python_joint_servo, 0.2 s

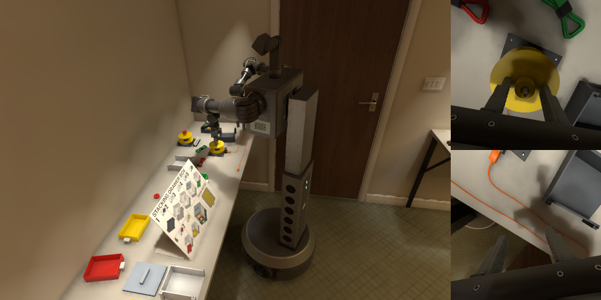R joints 92 26 -120 122 -63 -13 113, 405 -196 143, 0 0 -100, 93 -36 0, 60. L joints 82 -8 -116 70 -64 1 -161, 508 -16 82, 0 0 -100, 50 -87 0, 48. Torso joints 852. Base. Camera -529 1244 1068, 51 -67 -54, -82 -56 -8
right.servo_j([1.609, 0.458, -2.101, 2.121, -1.105, -0.229, 1.972])
right.gripper.move(0.060)
left.servo_j([1.427, -0.134, -2.030, 1.213, -1.111, 0.009, -2.804])
left.gripper.move(0.048)
torso.move(0.852)
base.move(0.000, 0.000, 0.000)

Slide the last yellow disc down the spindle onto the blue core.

right.servo_j([1.610, 0.458, -2.101, 2.123, -1.106, -0.229, 1.973])
left.servo_j([1.455, -0.122, -2.011, 1.255, -1.131, 0.013, -2.780])
